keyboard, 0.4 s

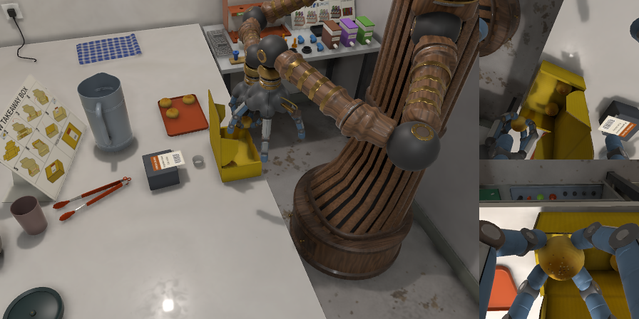R 20 969 1223, -12 99 -1, -51 -7 -86, 47, tips 0 -33 178, 32 0 178, 0 33 178, -32 0 178. L 78 790 943, -2 100 5, -9 5 -99, 195, tips 0 109 179, 110 0 179, 0 -110 179, -110 0 179. Base. Camera 1836, 0 69 72, 100 0 0

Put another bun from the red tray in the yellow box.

R> a30 f5 s73 k1 j2 x4 thumb 0 1 0 index -1 0 0 middle 0 -1 0 ring 1 0 -1
